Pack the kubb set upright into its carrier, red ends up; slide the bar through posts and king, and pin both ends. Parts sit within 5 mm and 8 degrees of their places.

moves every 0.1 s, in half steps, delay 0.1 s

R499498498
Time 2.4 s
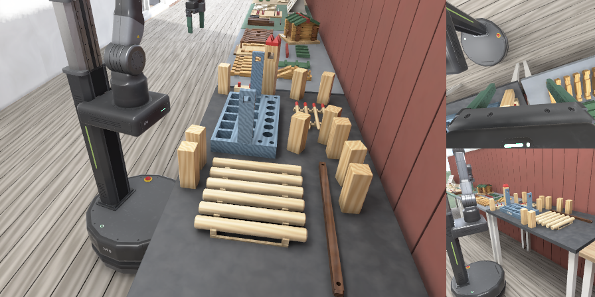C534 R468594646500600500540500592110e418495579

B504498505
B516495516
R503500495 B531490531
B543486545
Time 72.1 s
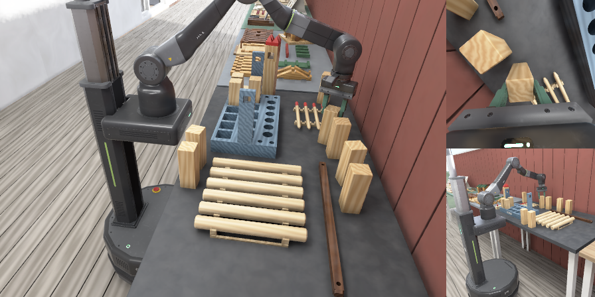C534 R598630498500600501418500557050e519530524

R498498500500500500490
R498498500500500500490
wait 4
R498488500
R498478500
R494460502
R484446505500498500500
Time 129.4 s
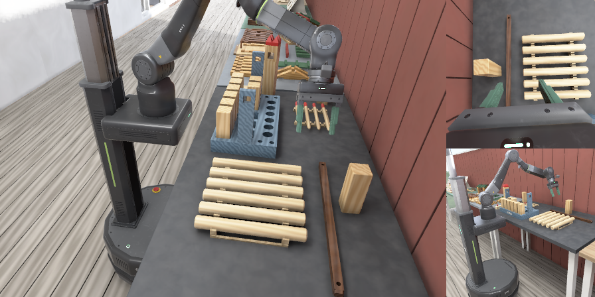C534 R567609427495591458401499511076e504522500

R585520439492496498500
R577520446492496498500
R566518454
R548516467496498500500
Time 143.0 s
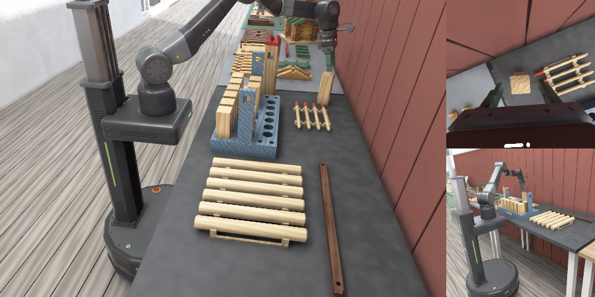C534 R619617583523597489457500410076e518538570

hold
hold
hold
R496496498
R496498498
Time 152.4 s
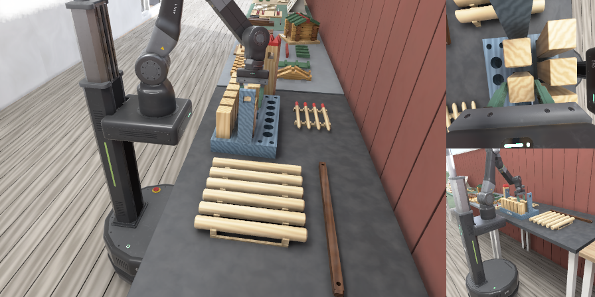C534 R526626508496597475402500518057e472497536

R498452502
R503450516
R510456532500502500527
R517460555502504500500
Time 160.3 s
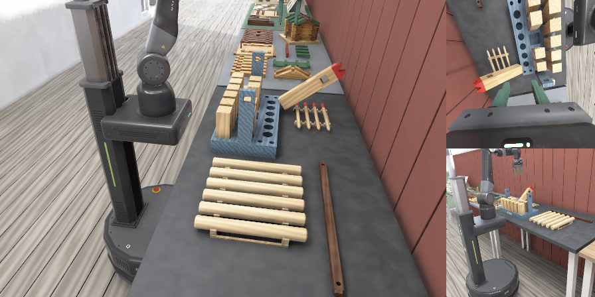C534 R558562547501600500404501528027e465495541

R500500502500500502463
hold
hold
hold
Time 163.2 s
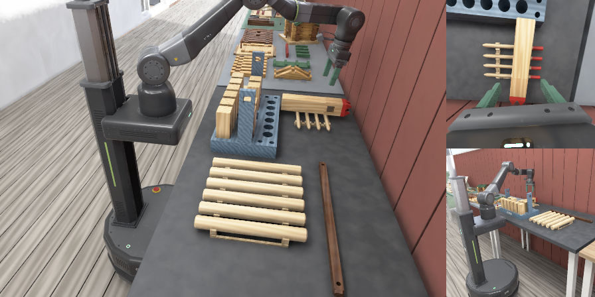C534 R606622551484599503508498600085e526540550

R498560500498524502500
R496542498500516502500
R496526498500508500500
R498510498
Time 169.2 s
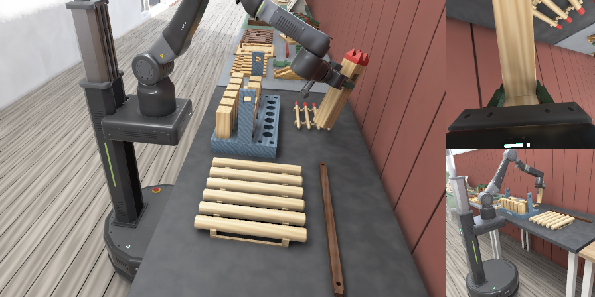C534 R607604505578537550449492586056e500517504

R491514452506488470500
R492518462505490476500
R495520478503494486500
R495518490502498494500
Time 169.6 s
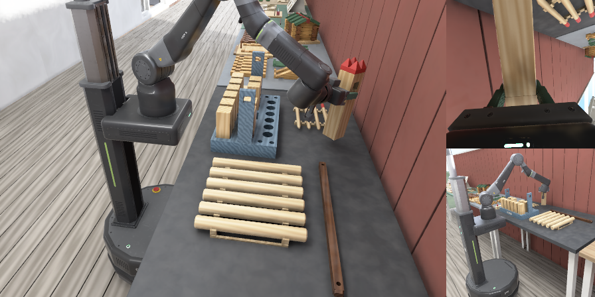C534 R605608495579519558441499581056e504526493

R496510500502498496500
hold
hold
hold
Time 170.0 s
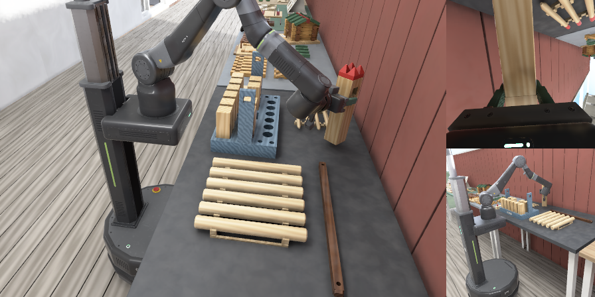C534 R605610494579517559441499580056e505528492

hold
hold
R500496506
hold
hold
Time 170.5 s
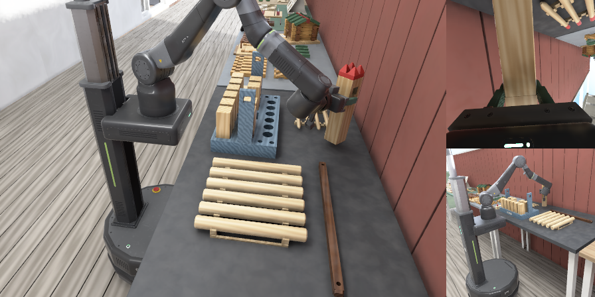C534 R605610495579517559440500580056e506528492

hold
R498504502
R498514502
R498518502
R498518502
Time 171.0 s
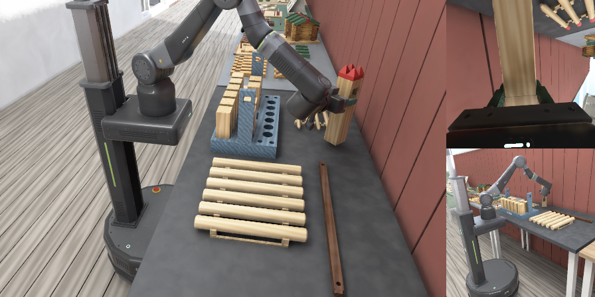C534 R605612495579517559440500580056e507529491

R498516502
R498512502498500498528
R498504502
R496502502500500500500
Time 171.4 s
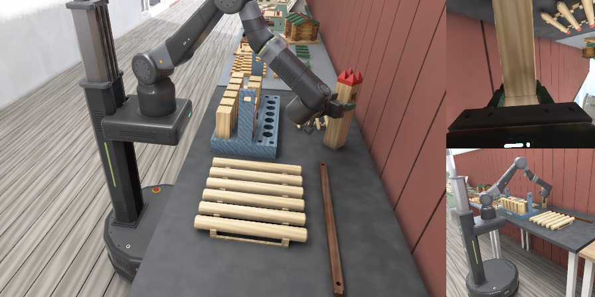C534 R606615495579517559440501580056e508531490

hold
hold
hold
R498496502
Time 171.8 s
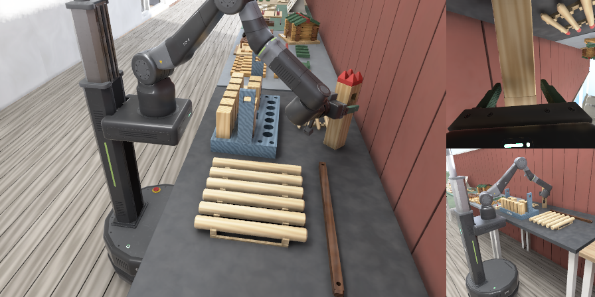C534 R605616495579517559440500580084e508531490

R498488502
R498474502
R498452502
R500430502
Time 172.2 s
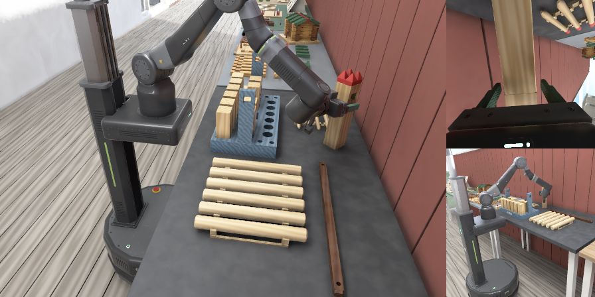C534 R605612495579517559440500580084e506528492

R498410502
R498398502
R498404502
R500420502
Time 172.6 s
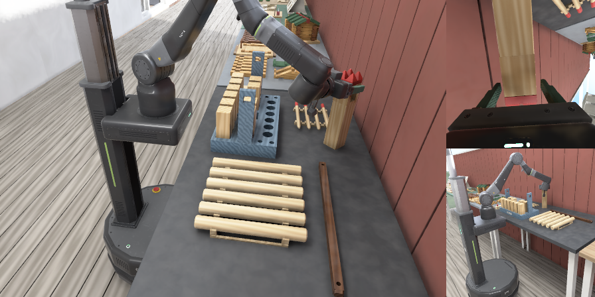C534 R605591495579517559440500580084e498518497

R500446502496500506500
R498470502491500513500
R496482502485500519500
R496486500481500525500
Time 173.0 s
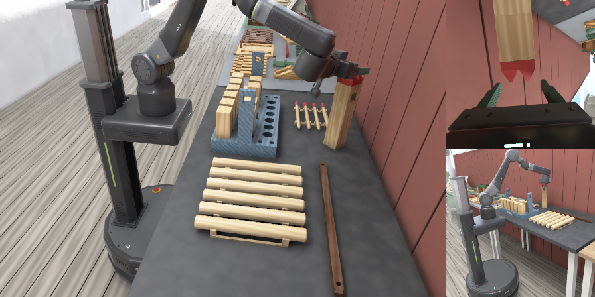C534 R605583495578525558440500580084e493513502

R496488500478500529500
R496488500476500531500
R494488500476500531500
R494488498476500531500
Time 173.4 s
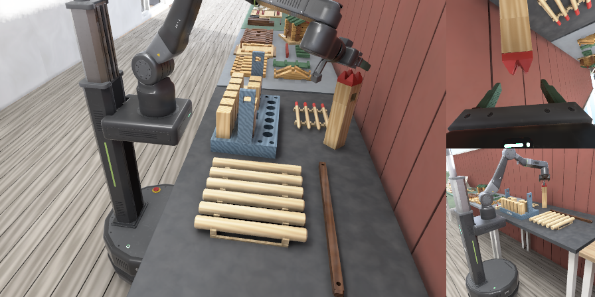C534 R605581495569550552440500580084e491509509

R494488498476502531500
R494488498476502531500
R496492498476500531500
R496500500476500531500
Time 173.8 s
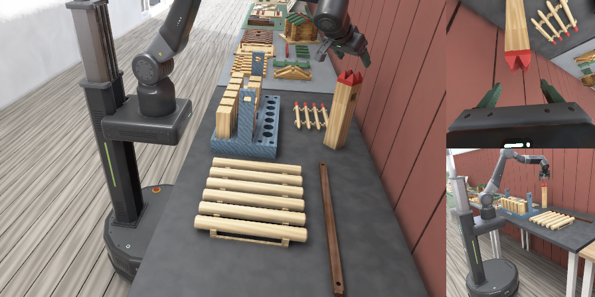C534 R604578494555573541441500580084e493509514

R496510500476500531500
R496516500478500531500
R498518500481500527500
R500512502483500521500
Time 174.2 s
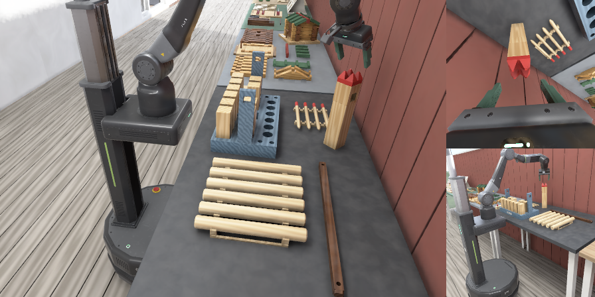C534 R603581494536589527441500580084e500513517

R500500504489500513500
R502492506494500508500
R500494504
R500498502
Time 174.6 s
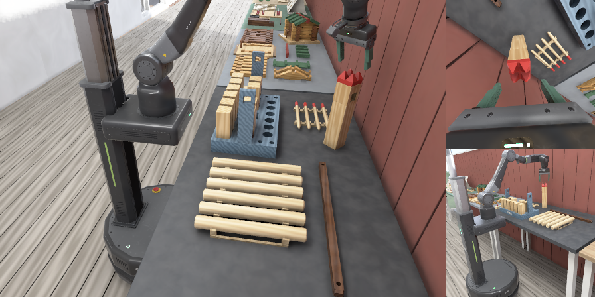C534 R604581494527594520441500580084e503515519

hold
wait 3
R498500500
hold
hold
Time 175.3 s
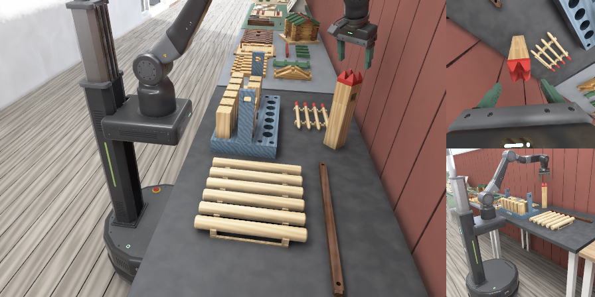C534 R604581494527594520441500580084e503515518

hold
R500506502
R502514502
R502528502
R500538502500498498500
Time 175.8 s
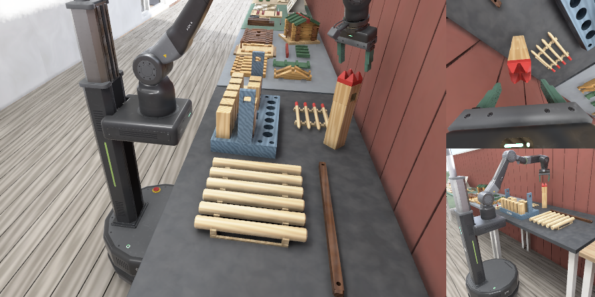C534 R605585494527594520441500580084e504516518

R498544502
R498546500
R498544500
R498542500
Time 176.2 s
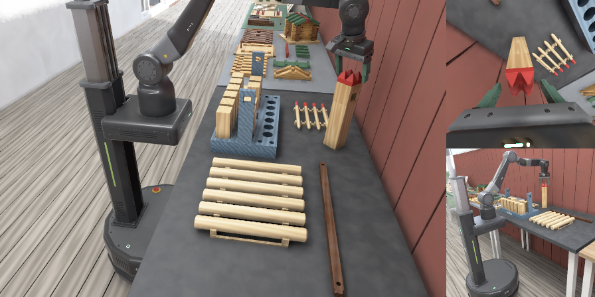C534 R605596494528594521440500580084e505517518

R498532502
R498520502
hold
hold
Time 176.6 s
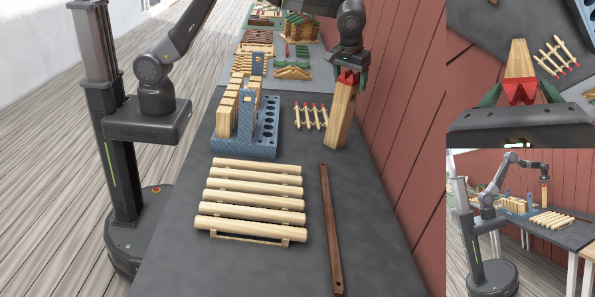C534 R605600494528594521440500580084e506518518

R498498500
R498498500500500500460
R498498500500500500460
R498498500500500500460
hold
R498498500500500500460
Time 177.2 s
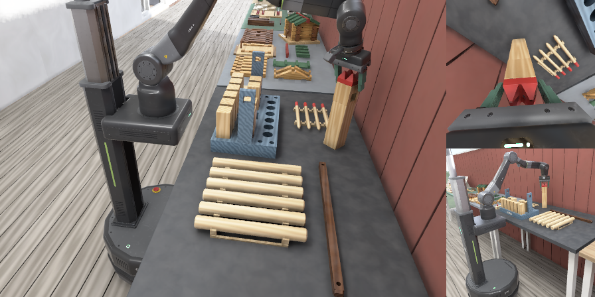C534 R605600494528594521440500580055e506518518

R498498502500500500460
R498498502500500500490
R498498502500500500490
R498498500500500500490
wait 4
R498488502
R496476502500502500500
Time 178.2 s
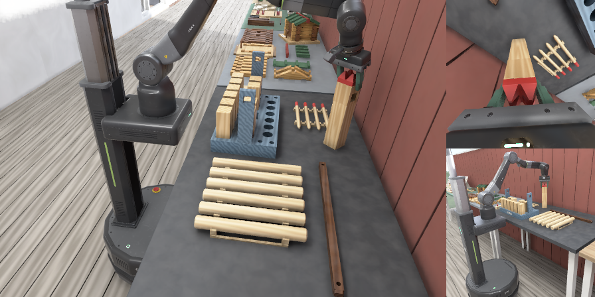C534 R605600494528594521440500580056e506518518

R494452502500506500500
R486432503500510498500
R466416510500516498500
R445414519500522500500
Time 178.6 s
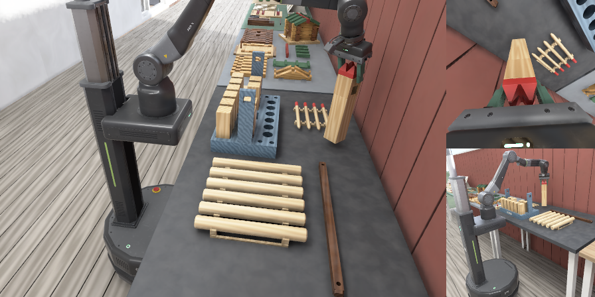C534 R603590495529594519445500583056e500513520

R423426528500526500500
R410442533500528500500
R400456534500528500500
R396466536500528500500
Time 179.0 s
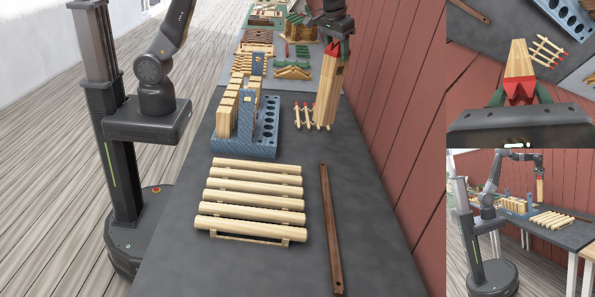C534 R586576501532594513462500593056e479500526

R396468538500528500500
R398464540500530502500
R404454541500530502500
R408448545500528500500
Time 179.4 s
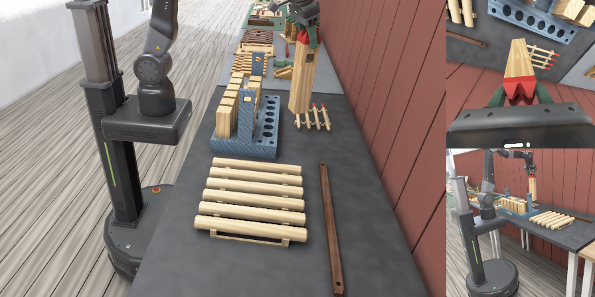C534 R565569509534594505483500599056e455492532

R410444547502528500500
R410446547502528500500
R412462545500524500500
R418484545500522498500
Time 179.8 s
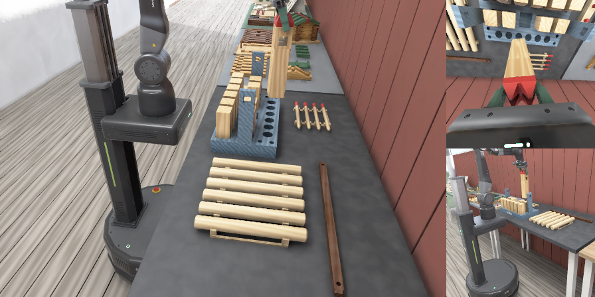C534 R546558519534594498504500600056e432491534

R432514538502520500500
R446540529502516500500
R465568520500510502500
R477586513
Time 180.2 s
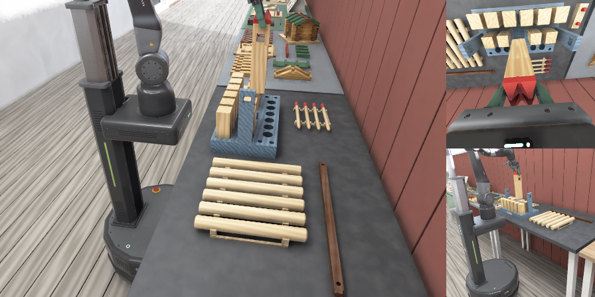C534 R532563526535594494518500598056e421492532

R488586507
R494572500
R498550500
R500530500
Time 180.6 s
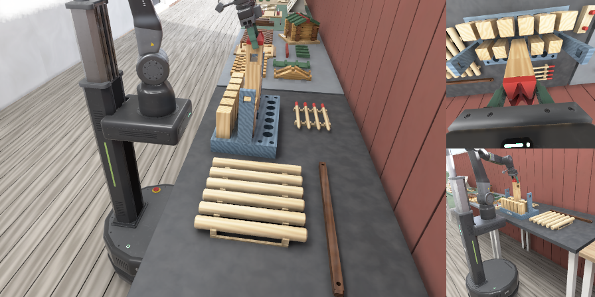C534 R530582527534594494519500598056e425491532

hold
R498502500500500500500
hold
hold
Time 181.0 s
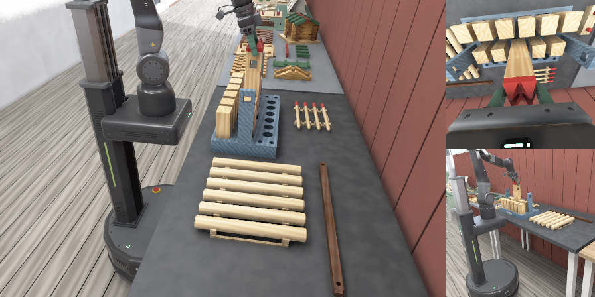C534 R530584527534594494519500598056e426491533

hold
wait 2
R502496498
hold
R500498500
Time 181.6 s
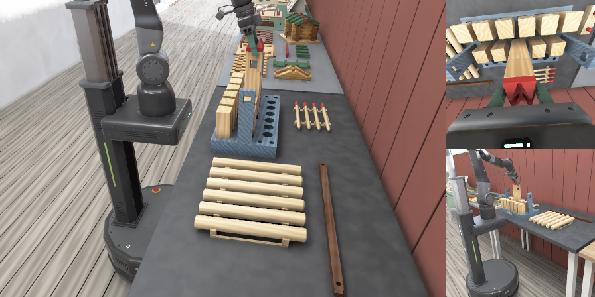C534 R530584527534594494518500598056e426491533

hold
hold
R498504498
R498510496
R500512496
